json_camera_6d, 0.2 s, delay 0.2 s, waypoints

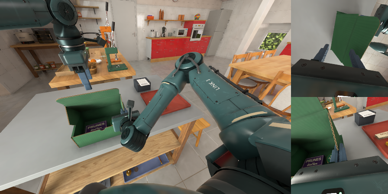R -108 69 482, -35 -27 90, 93 -21 30, 2. L -225 -62 383, -3 74 67, 37 63 -68, 66. Base. Head -26 36. Camera 448, 0 -81 -59
{"right": {"position": [-0.108, 0.069, 0.482], "rotation": [-0.106, -0.939, -0.328, 0.932, -0.209, 0.297], "gripper": 0.002}, "left": {"position": [-0.225, -0.062, 0.383], "rotation": [0.930, -0.220, 0.294, 0.365, 0.632, -0.684], "gripper": 0.066}, "base": [0.000, 0.000, 0.000], "head": [-0.450, 0.631]}

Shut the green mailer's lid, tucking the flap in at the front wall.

{"right": {"position": [-0.108, 0.069, 0.483], "rotation": [-0.108, -0.940, -0.323, 0.932, -0.209, 0.297], "gripper": 0.000}, "left": {"position": [-0.220, -0.025, 0.374], "rotation": [0.930, -0.223, 0.294, 0.367, 0.633, -0.682], "gripper": 0.066}, "base": [0.000, 0.000, 0.000], "head": [-0.448, 0.631]}
